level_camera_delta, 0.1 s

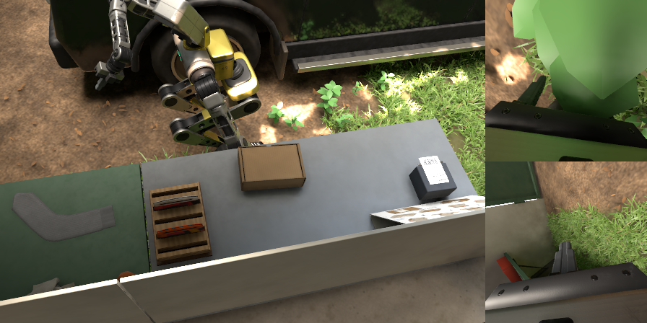R -565 1413 1176, -63 74 -22, 70 67 25, 0. L 191 2010 1173, 5 97 23, -64 21 -74, 75. Base. Camera 2146, 4 87 50, 100 -5 0

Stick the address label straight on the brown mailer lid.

R500500499500500500501 L494500501500498500500 B490501493
